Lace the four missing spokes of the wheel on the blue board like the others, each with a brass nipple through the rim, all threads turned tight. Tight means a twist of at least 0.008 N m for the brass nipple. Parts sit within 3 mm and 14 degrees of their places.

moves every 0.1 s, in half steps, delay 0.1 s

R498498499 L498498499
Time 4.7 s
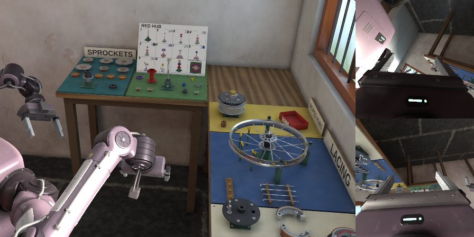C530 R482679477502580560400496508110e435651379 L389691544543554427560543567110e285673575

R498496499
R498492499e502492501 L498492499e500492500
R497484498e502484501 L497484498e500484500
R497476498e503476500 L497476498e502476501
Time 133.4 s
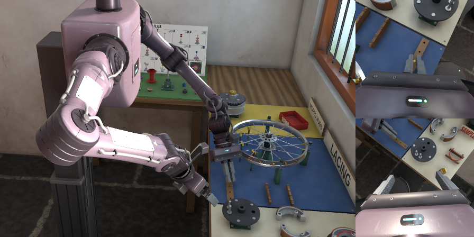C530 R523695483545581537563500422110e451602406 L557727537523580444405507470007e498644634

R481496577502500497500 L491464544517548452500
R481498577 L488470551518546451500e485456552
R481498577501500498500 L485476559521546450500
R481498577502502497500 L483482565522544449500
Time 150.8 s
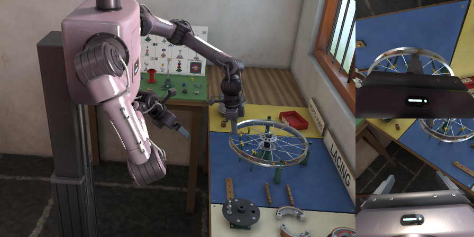C530 R506697574551575541562500422110e482663468 L566715596517598496527500596000e502624647

hold
hold
hold
L498498499500498500513
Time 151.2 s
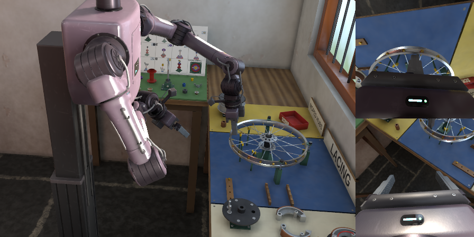C530 R506697575551575541562500422110e482663468 L566714595517598496526500597000e502623646

hold
hold
hold
L497498500500502500500
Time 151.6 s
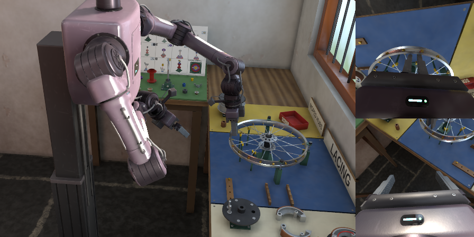C530 R506697574551575541562500422110e482663468 L566714595517598496525500597013e503624646

L501496508495510504500
L503496515489518507500
L505500516487520510500
L505504514487516510500
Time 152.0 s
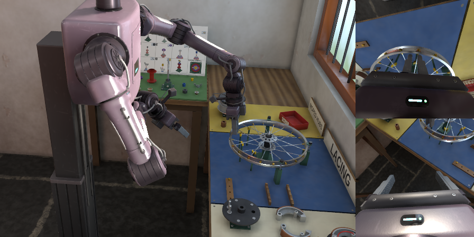C530 R505697575551575541562500422110e482663468 L567714598511599488535507593013e502622647

L501506506491510508500
L497506500495504504500
L497508498
L497508498500500500500
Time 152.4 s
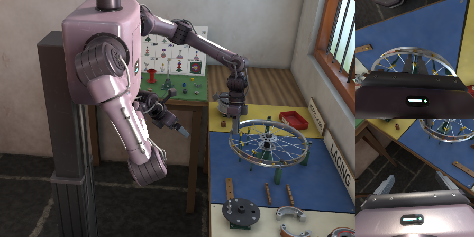C530 R506697574551575541562500422110e482662468 L568716599507598483539513591013e503623646

hold
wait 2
L497498498500500500495
hold
hold
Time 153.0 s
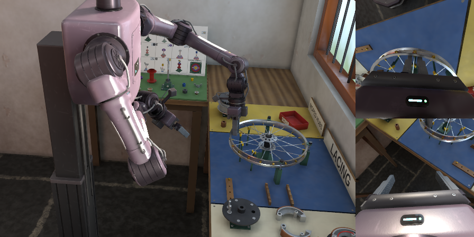C530 R506697574551575541562500422110e482662468 L568717599506598483539514591013e503623646

hold
hold
L498498499500500500497
hold
hold
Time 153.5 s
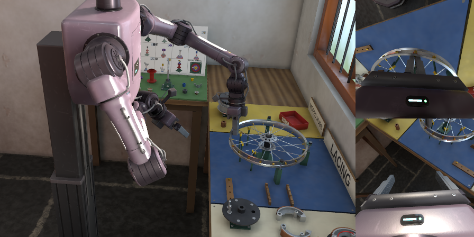C530 R506697574551575541562500422110e482662468 L568717599506598482539514591004e503623646

L498498499508498496500
L499498502522496492500
L499498502533494487504
L499498502535492487500
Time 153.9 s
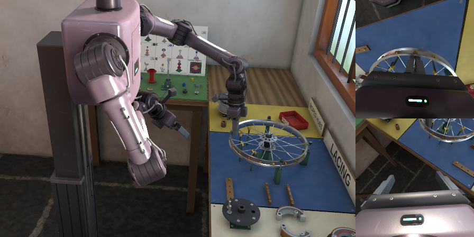C530 R506697575551575541562500422110e482663468 L568717599511599493538502593004e504623645

L500500500535492487500
L499500502535492487500
L499500502535492487500
L497500500534492489500
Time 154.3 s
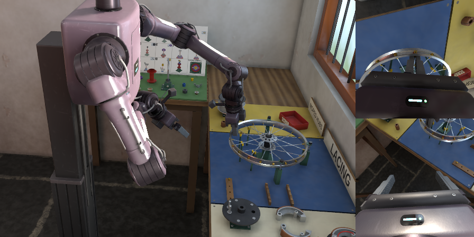C530 R505697574551575541562500422110e482663468 L568717599521596521531474591004e510626638

L497498500533494487500
L497498500531494489500e536508447
L497498500525494491500
hold
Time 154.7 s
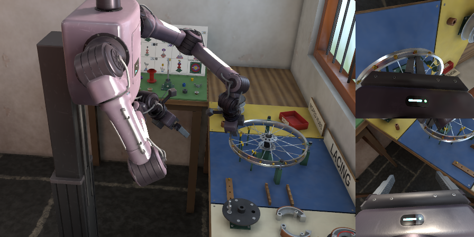C530 R506697574551575541562500422110e482663468 L568717600527586543523450584004e516628628

L497498500496502502500e501490506
L497500500482504507500e491476531
L496500499473506509500
L496500499469506511500
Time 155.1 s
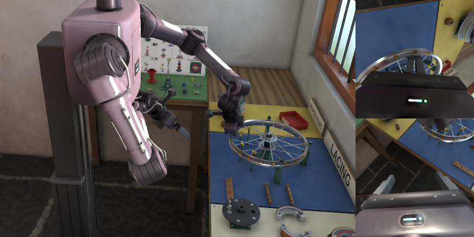C530 R506697574551575541562500422110e482662468 L568717600526589538525456586004e514625633

L498498499477506510500
L498498499489504504500
hold
L497498500500500500500
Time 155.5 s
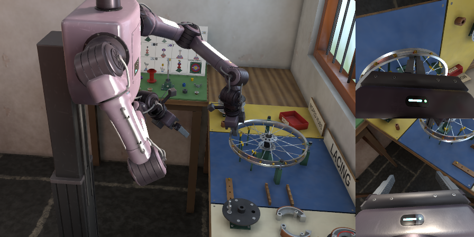C530 R506697575551575541562500422110e482662468 L568717599522594524530469590004e511623638

hold
L497498500500500500513
hold
hold
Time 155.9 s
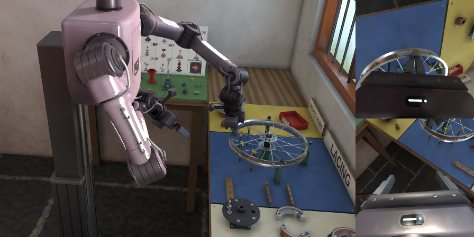C530 R506697574551575541562500422110e482662468 L568717599522594524530470591004e511623638

hold
hold
L498498496
L498486496500498500500
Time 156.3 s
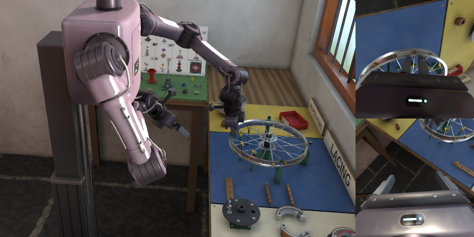C530 R506697575551575541562500422110e482662468 L568717600522594524530470591017e511623638

L496462495498496499500
L497448485490484497500
L492452468476464492500
L487464457467450490500
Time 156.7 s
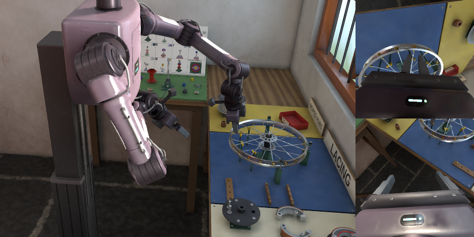C530 R506697574551575541562500422110e482662468 L567708596522596519516478596017e510621641

L486472453465444490500
L485480448462442493500
L484488445462440496500
L481494443464440497500
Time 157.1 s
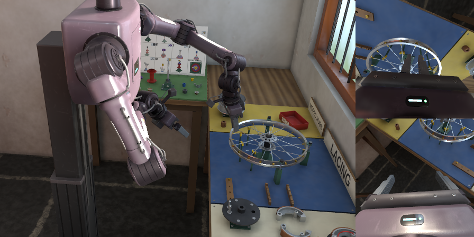C530 R506697575551575541562500422110e482662468 L564703584523597499466508594017e506623643

L478500440464440500500
L477504439464440505500
L478506440464440505500
L480506441465440506500
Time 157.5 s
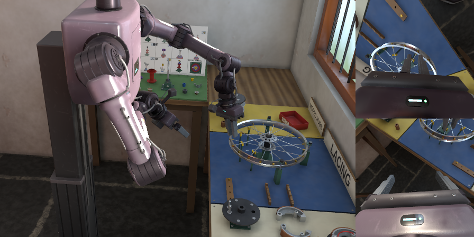C530 R506697574551575541562500422110e482662468 L560704573523596485432527569017e502628644

L483508444463440509500
L489510446463442512500e486522499
L494514449463444515500e488522496
L498516450461444518500
